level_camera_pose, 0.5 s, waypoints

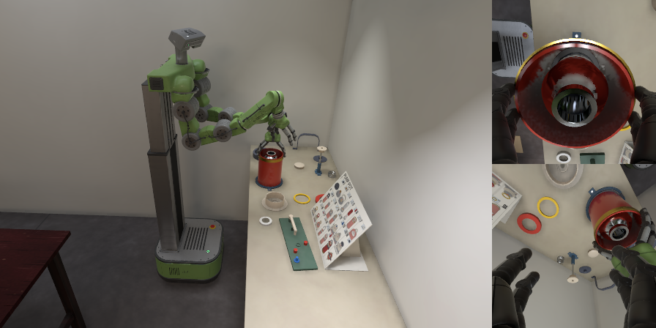R 219 707 1548, 28 92 27, -71 1 70, 104, tips 18 -62 149, 18 58 150, -18 58 150, -18 -58 150. L 172 889 1701, -2 100 -1, 100 2 -1, 126, tips 18 81 142, 18 -80 143, -18 -80 143, -18 80 142. Base. Camera 1086, 1 49 87, 100 -2 0
R555677637528592527429501570104t500500500i500500500m500500500r500500500 L543722675498600499600502499126t500500500i500500500m500500500r500500500 B500500500

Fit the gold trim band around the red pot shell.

R547706646512592537404501529120t500495498i500510497m500510497r500490497 L543723675498600499600502499126t499486505i501521507m501521507r501479507
